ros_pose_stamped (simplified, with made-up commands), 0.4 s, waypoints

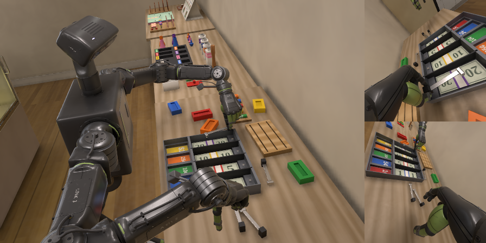R 353 -342 183, 0 0 -100, 63 78 0, 77, tips 15 1 124, 24 92 126, 6 93 125, -10 41 66, -22 39 59. L 490 212 85, 0 -1 -100, -17 99 -1, 5, tips 15 -32 124, 16 -60 126, 7 -45 63, -10 -43 56, -22 -42 51. Base. Camera 249 -911 847, 3 85 -53, 99 -12 -12
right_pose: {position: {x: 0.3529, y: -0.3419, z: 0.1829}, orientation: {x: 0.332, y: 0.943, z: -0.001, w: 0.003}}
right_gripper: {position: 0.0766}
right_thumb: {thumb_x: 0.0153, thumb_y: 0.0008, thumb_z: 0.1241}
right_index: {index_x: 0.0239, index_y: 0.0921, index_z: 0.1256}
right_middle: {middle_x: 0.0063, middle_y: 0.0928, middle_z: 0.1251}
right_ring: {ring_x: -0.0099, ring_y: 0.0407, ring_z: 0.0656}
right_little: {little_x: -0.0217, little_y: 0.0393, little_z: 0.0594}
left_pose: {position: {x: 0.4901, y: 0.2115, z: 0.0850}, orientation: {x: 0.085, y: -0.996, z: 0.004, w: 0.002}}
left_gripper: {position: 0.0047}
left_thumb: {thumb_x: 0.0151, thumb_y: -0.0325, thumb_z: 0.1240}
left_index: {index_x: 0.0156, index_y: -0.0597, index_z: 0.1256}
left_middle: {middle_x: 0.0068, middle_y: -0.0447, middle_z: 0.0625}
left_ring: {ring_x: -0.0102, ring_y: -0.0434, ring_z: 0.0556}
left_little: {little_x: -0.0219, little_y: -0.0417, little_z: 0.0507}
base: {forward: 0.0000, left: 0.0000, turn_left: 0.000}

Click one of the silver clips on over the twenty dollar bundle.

right_pose: {position: {x: 0.3523, y: -0.3415, z: 0.1832}, orientation: {x: 0.330, y: 0.944, z: -0.001, w: 0.004}}
right_gripper: {position: 0.0772}
right_thumb: {thumb_x: 0.0152, thumb_y: 0.0009, thumb_z: 0.1241}
right_middle: {middle_x: 0.0064, middle_y: 0.0926, middle_z: 0.1251}
right_ring: {ring_x: -0.0099, ring_y: 0.0407, ring_z: 0.0658}
right_little: {little_x: -0.0214, little_y: 0.0393, little_z: 0.0587}
left_pose: {position: {x: 0.4972, y: 0.1876, z: 0.0840}, orientation: {x: 0.005, y: -1.000, z: 0.004, w: 0.003}}
left_gripper: {position: 0.0000}
left_thumb: {thumb_x: 0.0171, thumb_y: -0.0514, thumb_z: 0.1174}
left_index: {index_x: 0.0188, index_y: -0.0416, index_z: 0.1187}
left_middle: {middle_x: 0.0068, middle_y: -0.0441, middle_z: 0.0631}
left_ring: {ring_x: -0.0105, ring_y: -0.0429, ring_z: 0.0557}
left_little: {little_x: -0.0214, little_y: -0.0417, little_z: 0.0507}
base: {forward: 0.0001, left: -0.0001, turn_left: 0.000}
